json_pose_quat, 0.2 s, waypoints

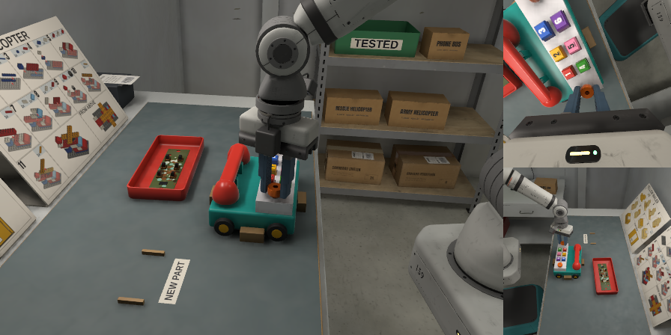R 446 -61 101, 0 0 -100, -83 56 0, 24. Camera 547 510 464, -9 -86 -49, -100 10 2
{"arm": {"position": [0.446, -0.061, 0.101], "rotation": [0.001, 0.467, -0.884, -0.002], "gripper": 0.024}}

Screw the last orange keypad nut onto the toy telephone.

{"arm": {"position": [0.446, -0.061, 0.099], "rotation": [0.000, 0.214, -0.977, -0.003], "gripper": 0.016}}
